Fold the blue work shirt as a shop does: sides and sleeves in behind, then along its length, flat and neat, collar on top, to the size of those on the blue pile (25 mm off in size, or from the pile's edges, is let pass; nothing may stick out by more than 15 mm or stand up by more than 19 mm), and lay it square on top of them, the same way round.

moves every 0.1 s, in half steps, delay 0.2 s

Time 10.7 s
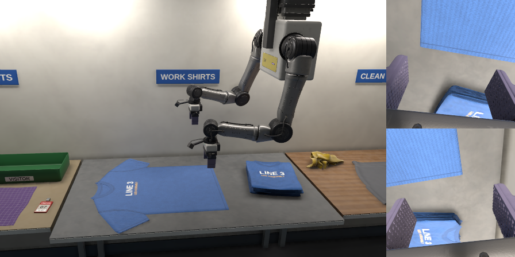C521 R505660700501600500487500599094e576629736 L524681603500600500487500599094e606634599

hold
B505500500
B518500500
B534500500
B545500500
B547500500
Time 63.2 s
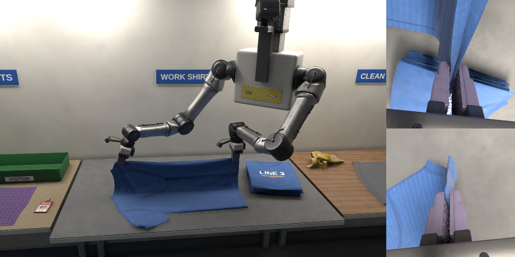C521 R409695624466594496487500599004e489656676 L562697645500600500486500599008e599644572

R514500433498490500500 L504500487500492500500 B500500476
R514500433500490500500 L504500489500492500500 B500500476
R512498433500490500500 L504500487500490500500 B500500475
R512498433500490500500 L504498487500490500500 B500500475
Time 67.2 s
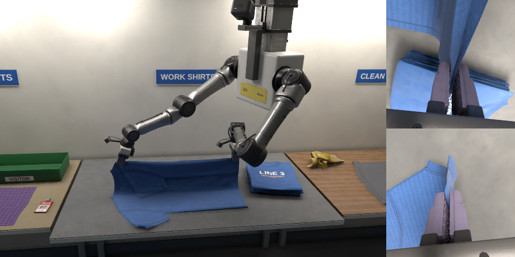C521 R408695624466594496487500599004e491626666 L562697645500600500486500599008e568647564

hold
hold
hold
R500500500
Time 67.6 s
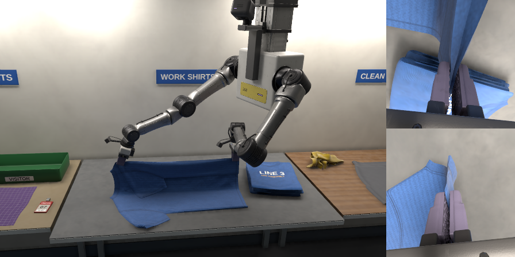C521 R409695623466594496487500599004e491626666 L563697645500600500486500599008e568647564

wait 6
R500498500
Re503516505 L500498500e498506500
Re507530507 Le494512499
Re506540509 Le492518499
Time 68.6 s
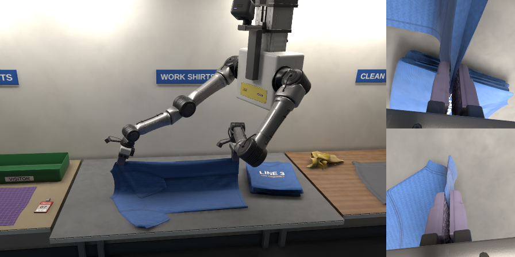C521 R409695623467594496487500599004e491627666 L563697645500600500486500599008e568647564

Re506544509 Le490522500
Re506548509 Le490526500
Re505552509 Le488530500
Re503550509 Le487532502
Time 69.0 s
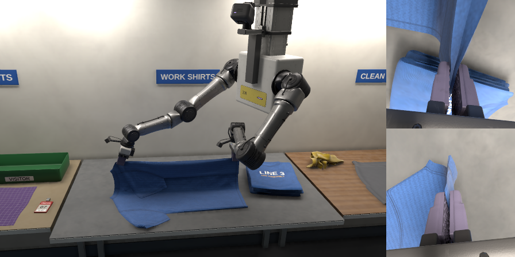C521 R409695624467594496487500599004e492634667 L562697645500600500486500599008e566651563

Re501548506 Le487532504
Re501544504 Le485532503
Re500542502 Le485530503
Re500538502 Le487530504
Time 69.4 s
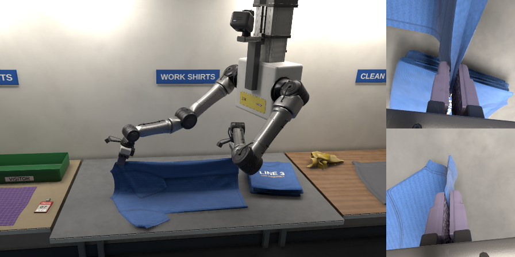C521 R409695624466594495487500599004e493645669 L563696645500600500486500599008e564657564

Re498532502 Le489526504
R500500500e498524502 Le491522505
Re498518502 L500502500e493516503
Le496510501
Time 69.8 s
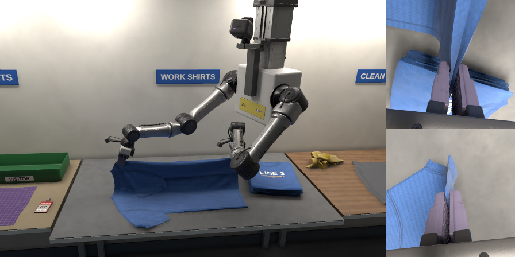C521 R409695624466594496487500599004e493653670 L563696645500600500486500599008e561663564

hold
hold
hold
hold
hold
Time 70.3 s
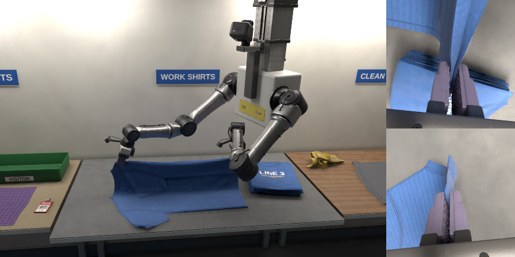C521 R409695624466594496487500599004e493656670 L563697645500600500486500599008e560666565

hold
R500502500
R499504504 L499504504e493496503
R499508508 L498508510e484490507
R497512518 L497512516e478484512
R496516524 L498516522e483492517
R495524530 L497524528
